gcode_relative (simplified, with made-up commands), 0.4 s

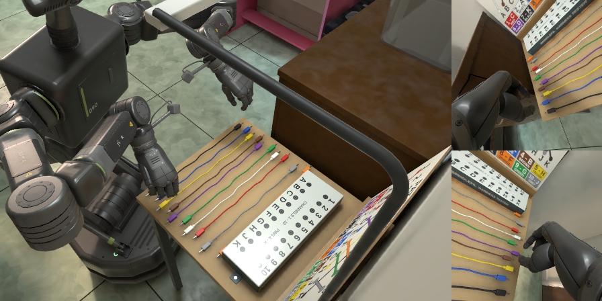R 385 -143 110, 0 0 -100, 85 -53 0, 8, tips 15 30 125, 15 63 125, 6 44 74, -10 40 66, -21 39 59. L 443 191 128, 5 20 -98, -97 22 0, 8, tips 15 -30 125, 15 -63 125, 7 -44 74, -10 -40 66, -22 -39 60. Base. Camera 714 -543 900, -24 57 -79, 92 39 0

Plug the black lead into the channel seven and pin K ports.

T1 G91 G1 X-0.9 Y0.8 Z-1.2 A0.0 B0.0 C0.0 S7.8
T2 G91 G1 X-5.3 Y3.2 Z-25.4 A15.5 B-3.0 C-4.4 S8.3
